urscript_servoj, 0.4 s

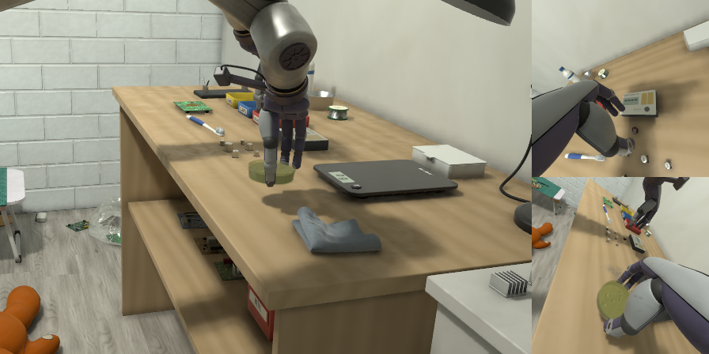R joints -17 60 63 14 38 -59, 638 2 56, 0 1 -100, 45 89 1, 72, tips 16 8 137, 27 97 138, 5 96 138, -15 92 134. L joints 6 59 40 136 -51 -136, 738 321 95, -1 -2 -100, -81 -59 2, 55, tips 17 -16 137, 26 -87 138, 6 -87 138, -15 -88 134. Camera 291 -954 368, 31 90 -31, 95 -31 6
servoj([-0.2945, 1.0512, 1.1054, 0.2442, 0.6597, -1.0297]) # right
rq_move(80) # right
set_thumb([0.016, 0.008, 0.137]) # right
set_index([0.027, 0.097, 0.138]) # right
set_middle([0.005, 0.096, 0.138]) # right
set_ring([-0.015, 0.092, 0.134]) # right
servoj([0.1058, 1.0336, 0.6918, 2.3655, -0.8892, -2.3755]) # left
rq_move(122) # left
set_thumb([0.017, -0.016, 0.137]) # left
set_index([0.026, -0.087, 0.138]) # left
set_middle([0.006, -0.087, 0.138]) # left
set_ring([-0.015, -0.088, 0.134]) # left

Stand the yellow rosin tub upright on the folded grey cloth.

servoj([-0.1860, 1.0447, 1.0187, 0.2555, 0.7785, -1.1228]) # right
rq_move(115) # right
set_thumb([0.016, 0.016, 0.137]) # right
set_index([0.026, 0.091, 0.138]) # right
set_middle([0.005, 0.092, 0.138]) # right
set_ring([-0.015, 0.091, 0.134]) # right
set_middle([0.005, -0.087, 0.138]) # left
set_ring([-0.015, -0.087, 0.134]) # left
